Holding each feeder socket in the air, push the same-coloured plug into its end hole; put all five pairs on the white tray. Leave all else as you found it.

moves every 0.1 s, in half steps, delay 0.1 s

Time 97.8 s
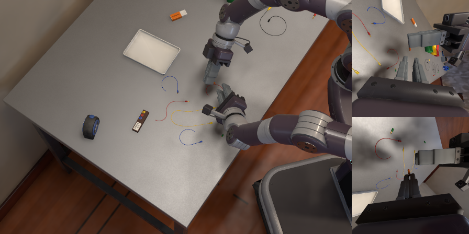C567 R522868436471576441533450420004e575768452 L536870433488545588563435542016e581790363

R454488549526480511500 L512500476483556565500
R446510572539468514500 L508502477486556566503
R443530585550456507500 L506504477487556564500
R444542589556452501500 L504506478489556563500
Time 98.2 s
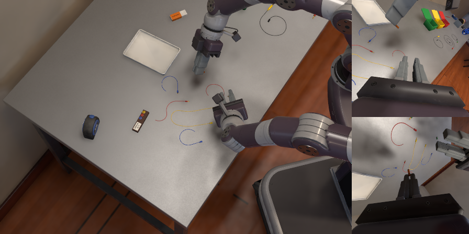C567 R513866445474583450547466419004e571768453 L538871428499554584597479515019e581788360

R444546587560452498500 L504506478491558563500
R446546586560456498500 L504506478491558563500
R449548583560462498500 L504506478490560561500
R455550569550470500500 L505506480492560559503
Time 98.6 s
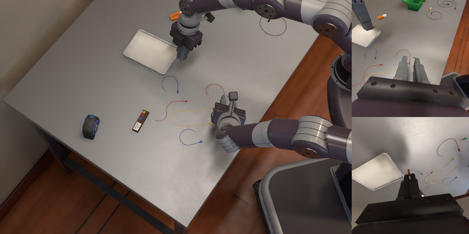C567 R501876464488597480574495433004e561781453 L538872424506562579593526473019e581788359

R467552551538478504500 L503506482494562558500
R482550530526486505500 L503506482493562556500
R495540512 L503506480493564556500
R501524502505498503500 L501506481493566554500
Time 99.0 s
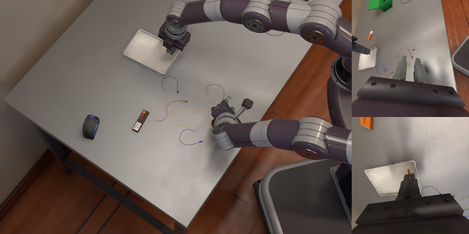C567 R493889476489599506585513449004e555796451 L538874419511571570546558433022e581789359

L501506483493566554500
L503506482494568552500
L501506483493568550500
R503498497 L501508481493570548500
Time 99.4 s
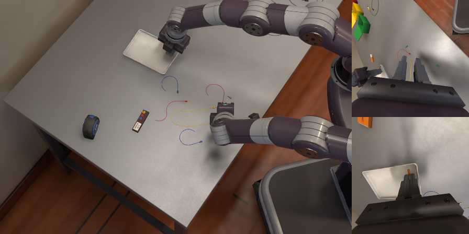C567 R493891476488599507585514449004e555797451 L538876416514578561492562422022e581789359

L501508481492570546500
L501508481492572544500
L501508481491574542500
L503510480491576540500
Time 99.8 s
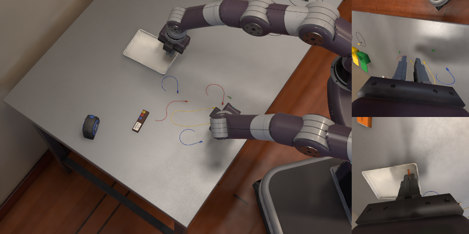C567 R493891476488599507585514449004e555797451 L538878412514586549435545439022e582789361

L503512480492578538500
L501512481491578536500
L501514481490578532500
L503518480490580530500
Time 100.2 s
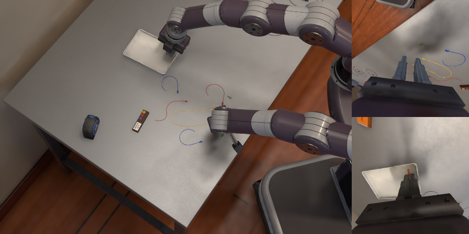C567 R493891476488599507585514449004e555797451 L537881408512593534402516492022e583791363

L501520481489578528500
L501522483491570526500
L501522489491562521500
L502522493494544514500
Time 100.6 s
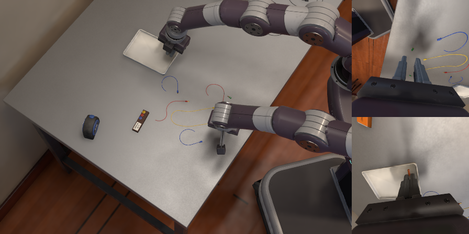C567 R493891476488599507585514449004e555797451 L537886405509597522408500540022e584793365

L503524495496522509500
L503520497
hold
hold
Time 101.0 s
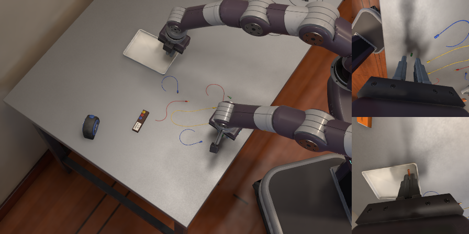C567 R493891476488599507585514449004e555797451 L537891404506598517419495558022e585796366

L503498497500500500500
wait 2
L502498499
R504502499
R504510499
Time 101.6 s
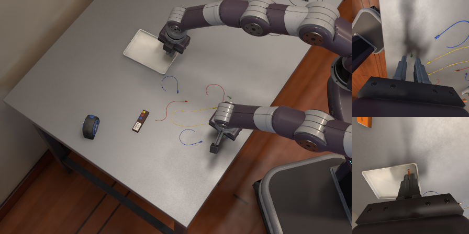C567 R493891476488599507585514449004e555797451 L537891404506598517419495558022e585796366

R502514499
R502510499
R502504499500500500510
R503500497500500500506
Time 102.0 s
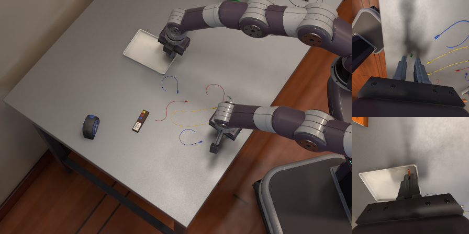C567 R493894476488599507585514449004e555800451 L537891404506598517419495558022e585796366

hold
hold
R502496499
hold
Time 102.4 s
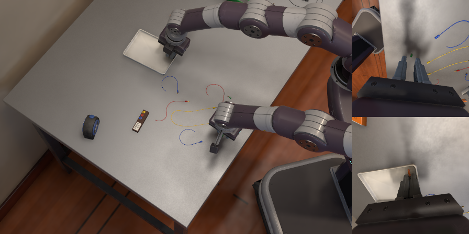C567 R493894476488599507585514449010e555800451 L537891404506598517419495558022e585796366

R504484499500498500500 L502504501500500500490
R505464496500496500500e499492498 L504514505e494510508
R519448486499484496505e508492498 L506518507501498502500e494508508
R545442466496468487500 L505512503
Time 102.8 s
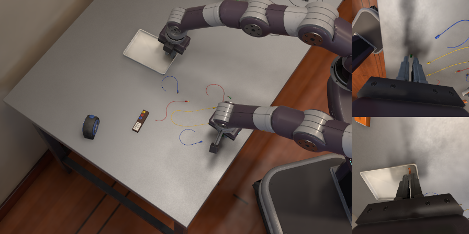C567 R493891476488599507586514450010e556797451 L537893405506598517419495558012e584797367

R570450445493450481504 L504504499
R588472429490436478500 L503502497
R596492423488424479504 L503504497
R598500422487418483500
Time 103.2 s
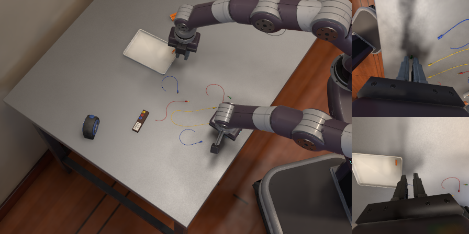C567 R508882464500600500599500488023e563783445 L538895405506598517418495557013e584798367

R598502422484416488500
R598502422483414490500
R597502424483420490500
R597504424481426491500 L502502499
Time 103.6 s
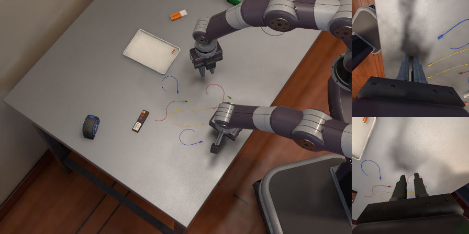C567 R526883450508599493591495541023e568775441 L538895405506598517418495557013e584798367

R587514432481438493500
R568530445487454498500
R544536465492472500500
R524536483
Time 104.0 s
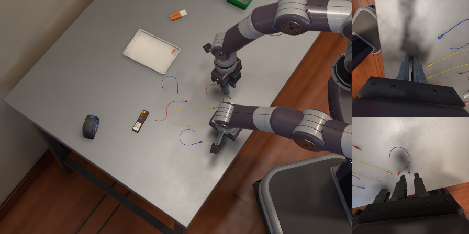C567 R543886437516598488564499577023e572772436 L538895405506598517418495557013e584798368

R509526493498496501500
hold
R502500499500500500500
hold
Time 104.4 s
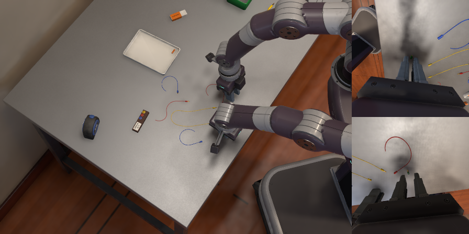C567 R546892435517598487559500581023e572776435 L538895405506598517418495557013e584798368

hold
hold
R504510493500502500490
R504520486
R503518489
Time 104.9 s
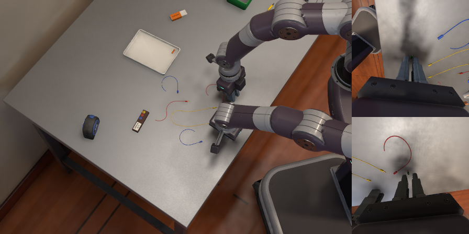C567 R546894434517598487560500580013e571777435 L538895405506598517418495557013e584798368

R501508496
R501504498
R502504499
hold
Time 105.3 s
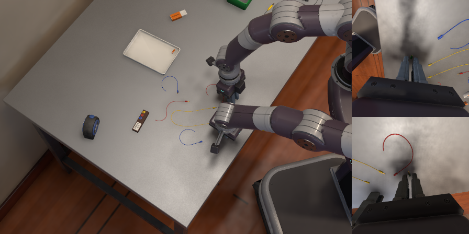C567 R546896433517598487560500580013e570779435 L538895405506598517418495557013e584798368

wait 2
R502500499 L502500499
R502498499 L502498499
hold
R504496499502500499487 L502498499500500500487
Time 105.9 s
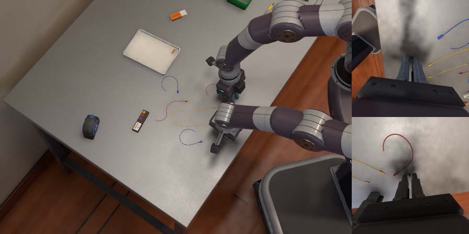C567 R546896433517598487560500580013e570779435 L538895405506598517418495557012e584798368

hold
R501498498
hold
R502494499 L501494498
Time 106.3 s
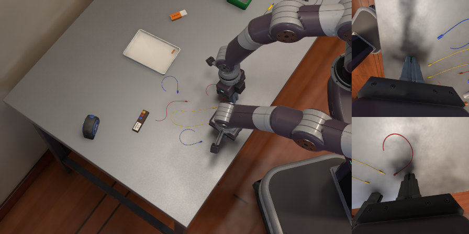C567 R546896433517598488560499580004e570778434 L538895405506598517418495557004e584798368

R502478499498506501500 L502482499502496499500
R497458497498514501500 L502468501503486497500
R482442495493538498500 L501464504507462490500
R467436493488562495500 L498466507510438483500
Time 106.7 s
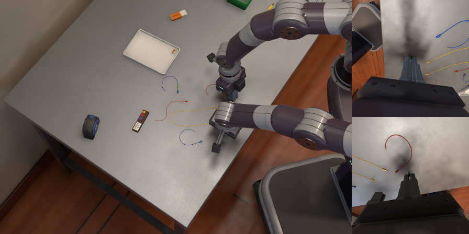C567 R545890433516598485567500575004e572775435 L538891406506598519414495551004e584795367

R458442491484576494500 L496472509512426476500
R456450492482580495500 L495476512513422473500
R456458492481582493500 L498480513513422471500
R458460491478580490500 L499482511513422471500
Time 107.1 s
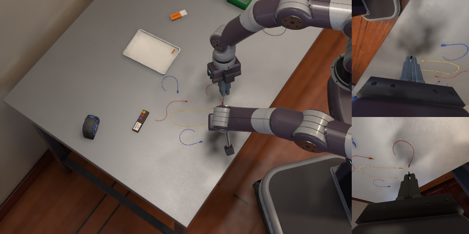C567 R535877431505594466598502520004e574768439 L536885409509594534401513491004e582791364

R460462491476578488500 L497482511512424470500
R458462491474578489500 L497484511512424468500
R456462492473576487500 L497484511511426466500
R456460492470576484500 L497484511512426463500
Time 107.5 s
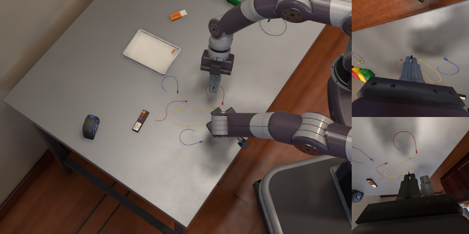C567 R526870430491587452595493470004e574767442 L535882411509589545422534447004e582790362

R455458490468572484500 L497486511514428461500
R453458488466568485500 L499486511513430459500
R450464485469558486500 L498486509512430455500
R452474485476546488500 L497486511512430455500
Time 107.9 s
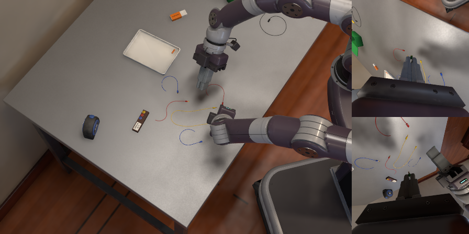C567 R516862428474577442566470431004e574765445 L534879414507582557472556422004e581789360

R475496484486528494500 L497488511513432452500
R496512487494512500500 L497488511515434452500
R506514492 L497488511515436450500
R505504496500500500500 L499488511516436448500
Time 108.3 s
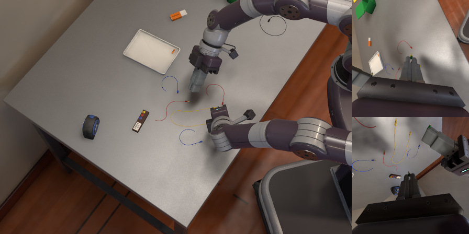C567 R511862425467573440552460424004e573767444 L533877417503573569540562433004e579789358

L499488511516438448500
L497488511516440446500
L497486511517442443500
L497486511519442443500
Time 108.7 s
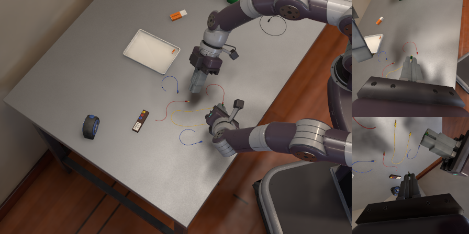C567 R511862425468573440552460424004e573767444 L532875419499565576582545463004e579789357

L495486512521444442500
L496488514521446442500
L496488514522446440500
L496488514524448439500
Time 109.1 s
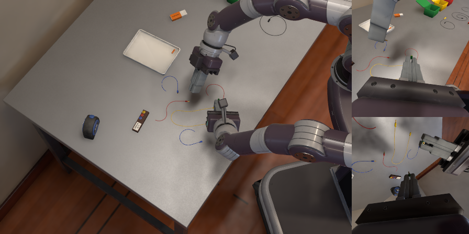C567 R511862425468573440552460424004e573767444 L531872422492554583600506505004e578789357

L496488514526450437500
L494486514528452438500
L492486515528452438500
L492486515528452438500
